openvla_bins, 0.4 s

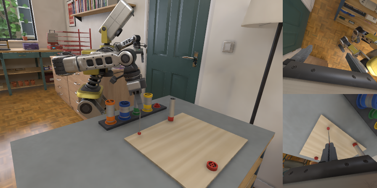R -4 51 675, 24 92 32, -1 -32 95, 2. L -27 -301 1490, 9 97 21, -65 22 -72, 110. Base. Camera 427, 4 -95 -32

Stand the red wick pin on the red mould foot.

135 93 134 128 116 124 0 128 128 128 128 128 128 255 128 128 128
